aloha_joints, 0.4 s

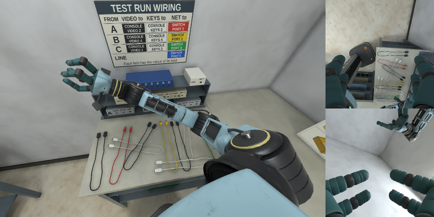R joints 39 32 -37 104 -10 20 38, 547 -18 484, 37 76 54, -68 -18 71, 28, tips 19 -22 109, 19 22 109, -19 22 109, -19 -22 109. L joints 148 17 -146 41 -33 115 -17, 501 278 574, 0 0 -100, 91 -42 0, 112, tips 19 66 131, 19 -66 131, -19 -66 131, -19 66 131. Torso joints 765. Base. Head -38 45. Camera 119 -50 647, 55 -44 -71, -62 -79 0
[2.583, 0.296, -2.544, 0.708, -0.583, 2.005, -0.295, 1.00, 0.019, 0.066, 0.131, 0.019, -0.066, 0.131, -0.019, -0.066, 0.131, -0.019, 0.066, 0.131, 0.680, 0.550, -0.648, 1.818, -0.174, 0.351, 0.666, 0.25, 0.019, -0.022, 0.109, 0.019, 0.022, 0.109, -0.019, 0.022, 0.109, -0.019, -0.022, 0.109, 0.765, 0.000, 0.000, 0.000, -0.664, 0.785]

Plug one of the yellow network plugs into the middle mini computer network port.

[2.581, 0.295, -2.544, 0.707, -0.584, 2.003, -0.295, 1.00, 0.019, 0.066, 0.131, 0.019, -0.066, 0.131, -0.019, -0.066, 0.131, -0.019, 0.066, 0.131, 0.191, 0.477, -0.471, 2.051, 0.067, -0.213, 0.619, 0.25, 0.019, -0.023, 0.109, 0.019, 0.022, 0.109, -0.019, 0.022, 0.109, -0.019, -0.022, 0.109, 0.765, 0.000, 0.000, 0.000, -0.663, 0.785]
